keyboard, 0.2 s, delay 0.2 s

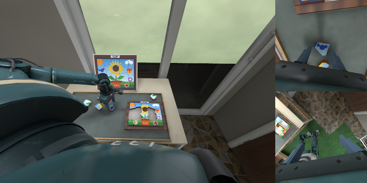R 444 87 34, 0 100 0, 85 0 -53, 110. L -180 540 402, 0 100 0, -35 0 -94, 58. Base. Head 32 46. Camera 1368, 0 72 70, 100 0 0

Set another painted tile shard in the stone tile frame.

L> e1
